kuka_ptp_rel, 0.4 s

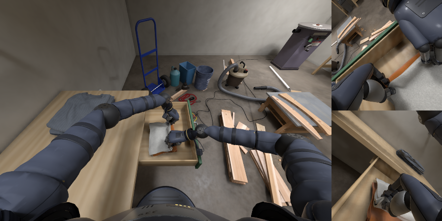R joints 54 42 -93 98 112 -25 -67, 407 -24 747, 0 32 -95, 2 95 32, 4, tips 9 31 125, 21 48 125, 1 52 128, -12 50 122, -27 49 109. L joints 71 2 -98 49 95 -58 -48, 571 -28 747, 1 32 -95, 2 95 32, 1, tips 23 -35 126, 20 -54 127, 2 -47 125, -13 -47 122, -27 -49 110. Torso joints 680. Base. Head 0 49. Camera 128 0 1389, 66 0 -75, 0 -100 0

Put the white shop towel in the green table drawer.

R: PTP_REL {A1 -5.14, A2 0.66, A3 4.18, A4 -2.68, A5 3.93, A6 -1.69, A7 -7.81}
R: GRIP(0.0)
L: PTP_REL {A1 -1.87, A2 -4.34, A3 -0.01, A4 -6.68, A5 -0.33, A6 -0.31, A7 -2.53}
L: GRIP(0.0)
